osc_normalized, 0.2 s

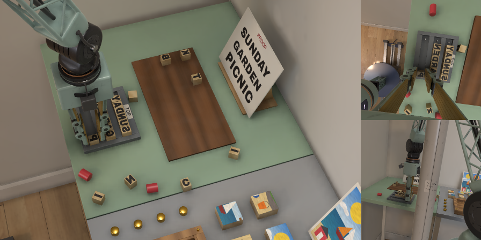R 484 364 43, 0 0 -100, 100 -1 0, 29. Camera 397 -495 1274, 20 55 -81, 94 -33 1

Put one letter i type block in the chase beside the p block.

[-0.004, -0.008, 0.156, -0.001, 0.003, -0.013, 0.61]
